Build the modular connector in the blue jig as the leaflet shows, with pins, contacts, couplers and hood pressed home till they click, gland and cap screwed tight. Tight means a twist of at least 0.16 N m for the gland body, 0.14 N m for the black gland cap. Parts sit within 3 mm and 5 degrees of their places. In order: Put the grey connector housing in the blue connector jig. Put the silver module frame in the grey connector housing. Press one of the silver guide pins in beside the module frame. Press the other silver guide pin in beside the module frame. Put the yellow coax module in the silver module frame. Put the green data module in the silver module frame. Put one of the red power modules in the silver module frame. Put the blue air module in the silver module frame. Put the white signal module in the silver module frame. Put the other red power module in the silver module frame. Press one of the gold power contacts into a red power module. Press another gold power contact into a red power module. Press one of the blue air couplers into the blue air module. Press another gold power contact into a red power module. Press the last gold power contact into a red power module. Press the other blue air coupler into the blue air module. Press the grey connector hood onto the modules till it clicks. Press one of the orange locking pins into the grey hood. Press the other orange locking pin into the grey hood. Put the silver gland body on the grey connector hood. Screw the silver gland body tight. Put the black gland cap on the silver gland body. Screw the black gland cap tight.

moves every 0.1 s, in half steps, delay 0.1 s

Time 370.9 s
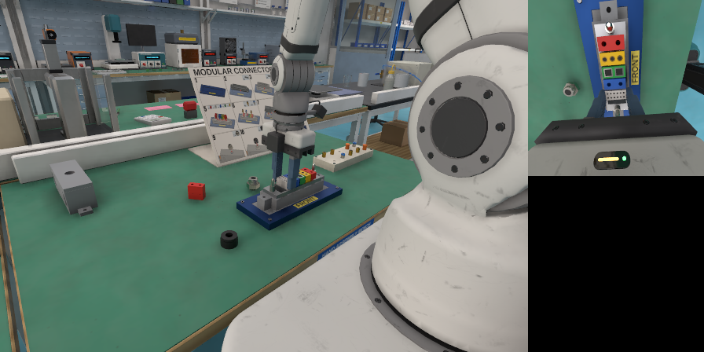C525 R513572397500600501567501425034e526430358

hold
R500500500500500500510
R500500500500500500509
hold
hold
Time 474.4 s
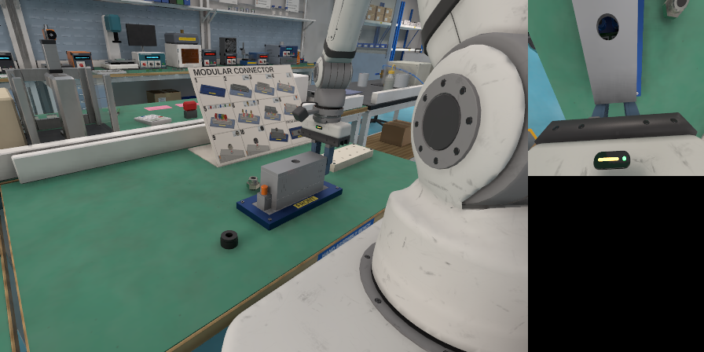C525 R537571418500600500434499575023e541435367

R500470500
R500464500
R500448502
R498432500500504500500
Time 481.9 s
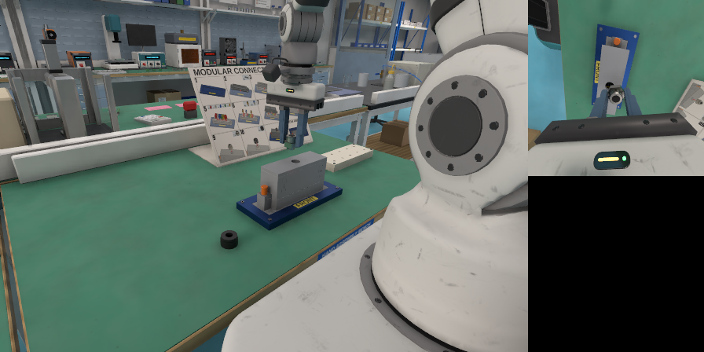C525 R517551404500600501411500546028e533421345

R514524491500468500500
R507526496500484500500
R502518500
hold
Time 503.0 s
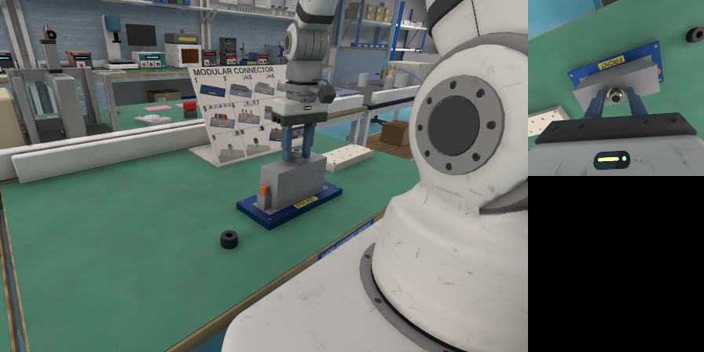C525 R519558403500600501414501449041e533424350

R502500500500392498500
R500498500500388498500
R498500500500388500500
R500500500500388500500
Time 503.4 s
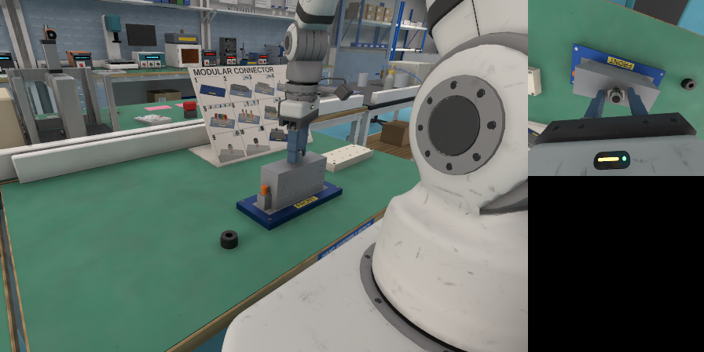C525 R519558403500600501472501404041e533424350

R502500498500388498500
R500498498500388498500
R500500500500388498500
R500500502500388500500
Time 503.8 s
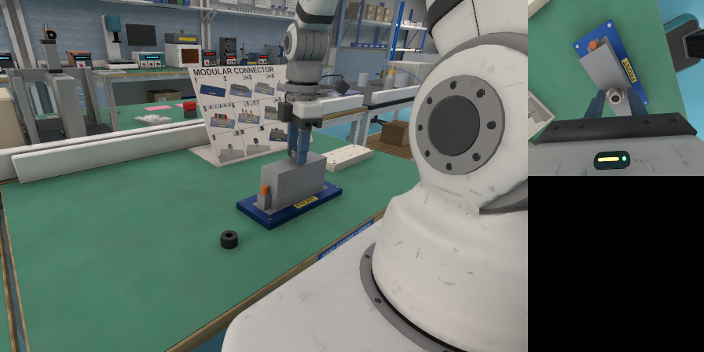C525 R519558402500600502550501413041e533424349

R500500500500386500500
R500498500500386498500
R500500500500388498500
R500500500500388498500
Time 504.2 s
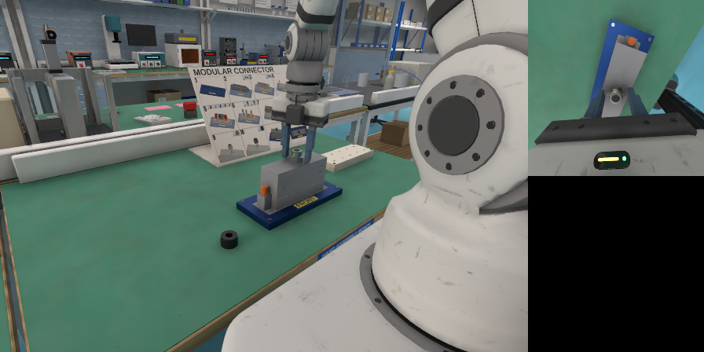C525 R519558403500600502597500477041e533424349

R502500500500388498500
R500500500500388498500
R500500500500388498500
R500500500500388498500
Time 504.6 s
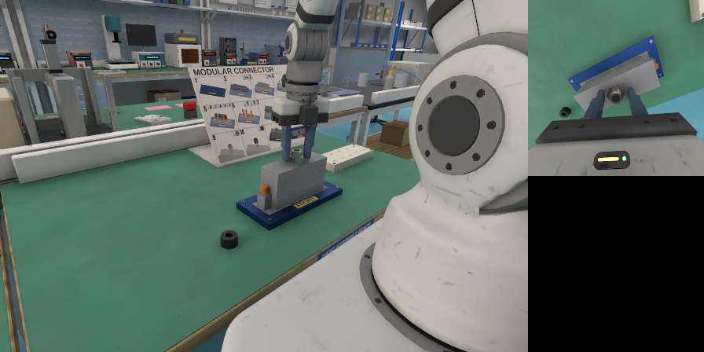C525 R519558403500600502584499554041e533424350

R500498500500388498500
R500498500500388498500
R500500500500388500500
R500500498498388500500
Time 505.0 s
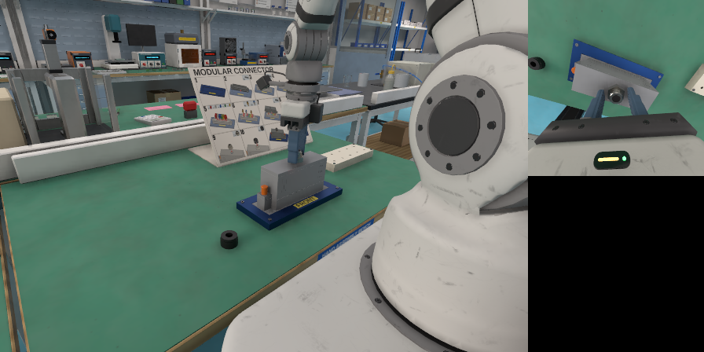C525 R519558403500600502510498599041e533424349

R502500500500388498500
R500500500500388498500
R500500500500388498500
R500500500500394500500
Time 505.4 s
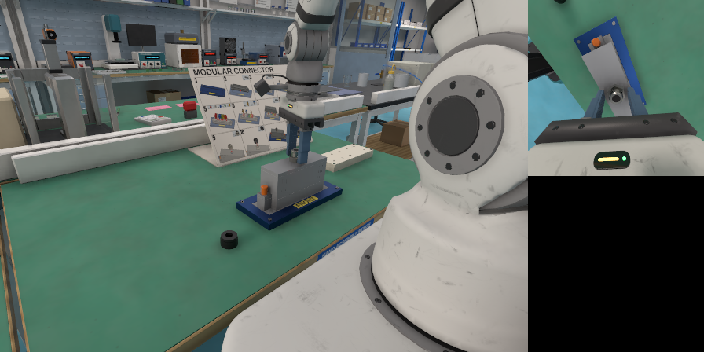C525 R519558403500600501443499582041e533424350

R500500500500432500500
R500500500500474500500
hold
R500500500500500500460
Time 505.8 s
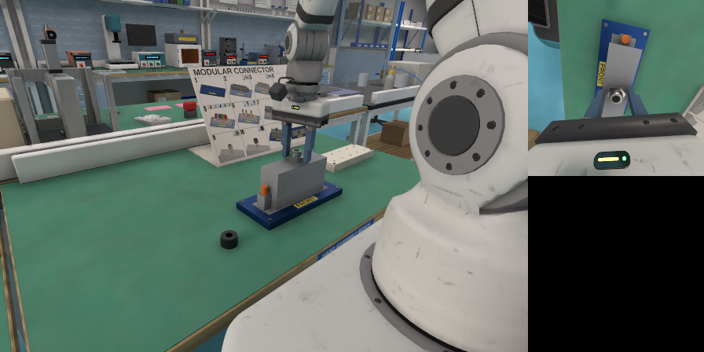C525 R519558403500600501415499553041e533424350

hold
hold
hold
hold
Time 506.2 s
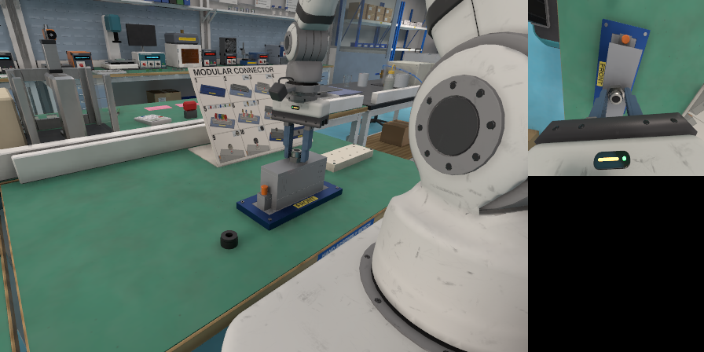C525 R519558403500600501415499553028e533424350

hold
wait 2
R500500500500544500500
R500500500500590500500
R500500500500612502500
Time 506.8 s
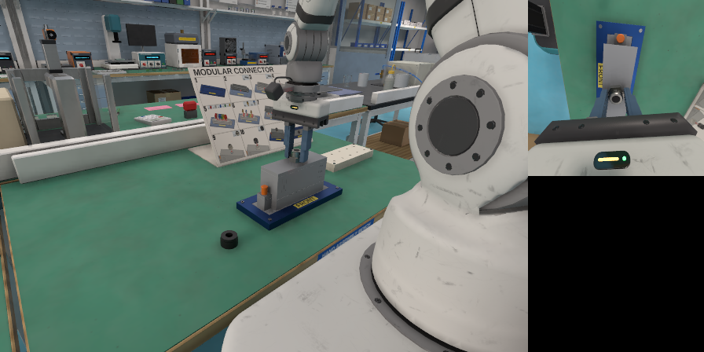C525 R519558403500600501435499576028e533424350

R500500500500612502500
R500500500500612502500
R500500500502612502500
R500500500502612502500
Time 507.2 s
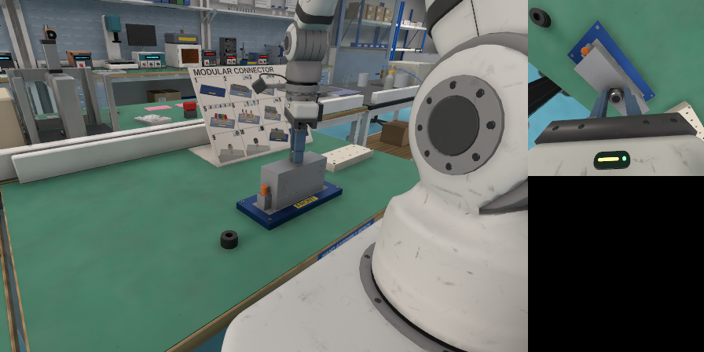C525 R519558403501600501510499600028e533424350

R500500500502612502500
R500500500502612502500
R500500500502612502500
R500500500502612502500
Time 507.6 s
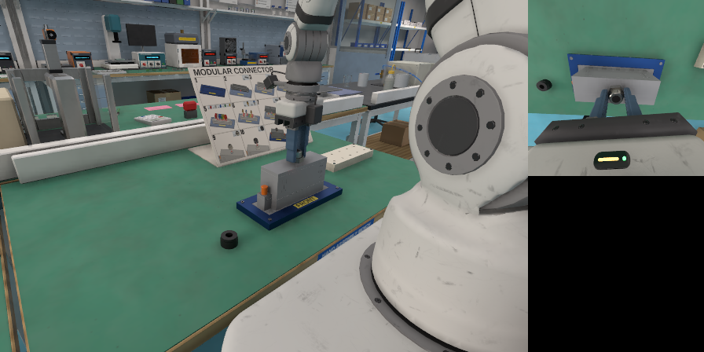C525 R519558403500600501578499562028e533424350

R500500500502612502500
R500500500502612502500
R500500500502614502500
R500500500502614502500
